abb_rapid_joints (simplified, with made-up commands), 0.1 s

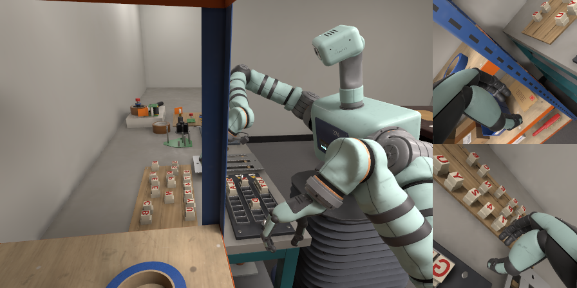R joints 122 56 -102 120 86 -81 126, 527 -84 69, -1 0 -100, 100 -5 -1, 34, tips 12 16 104, 18 63 106, 4 62 105. L joints 29 60 22 134 112 -135 85, 448 349 121, 0 0 -100, -100 0 0, 34, tips 13 -16 104, 18 -63 106, 4 -63 105. Torso joints 137. Base. Camera 637 689 470, -14 -92 -37, -99 15 2
T_ROB_R: MoveAbsJ [122.2,55.8,-102.4,120.4,85.9,-80.9,125.6], v10, fine, tool0;
T_ROB_R: g_MoveTo 34.3;
T_ROB_R: Set_thumb [12.3,15.7,104.5];
T_ROB_R: Set_index [18.2,62.8,105.7];
T_ROB_R: Set_middle [3.5,62.4,105.1];
T_ROB_L: MoveAbsJ [29.0,60.4,22.1,133.6,112.4,-135.5,85.0], v10, fine, tool0;
T_ROB_L: g_MoveTo 33.8;
T_ROB_L: Set_thumb [12.6,-16.2,104.4];
T_ROB_L: Set_index [18.0,-62.6,105.5];
T_ROB_L: Set_middle [3.6,-62.6,105.5];
Set_torso [137.2];
Set_base [0.0,0.0,0.0];

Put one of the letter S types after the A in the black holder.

T_ROB_R: MoveAbsJ [118.7,60.7,-101.8,113.5,84.1,-76.0,113.6], v400, fine, tool0;
T_ROB_R: g_MoveTo 34.6;
T_ROB_R: Set_thumb [12.5,15.8,104.4];
T_ROB_R: Set_index [18.2,63.0,105.7];
T_ROB_R: Set_middle [3.6,62.2,105.1];
T_ROB_L: MoveAbsJ [28.8,60.4,22.3,133.6,112.5,-135.5,84.9], v10, fine, tool0;
T_ROB_L: g_MoveTo 34.1;
T_ROB_L: Set_thumb [12.7,-15.8,104.5];
T_ROB_L: Set_index [17.9,-62.3,105.5];
T_ROB_L: Set_middle [3.6,-62.7,105.4];
Set_base [0.1,-0.1,0.0];
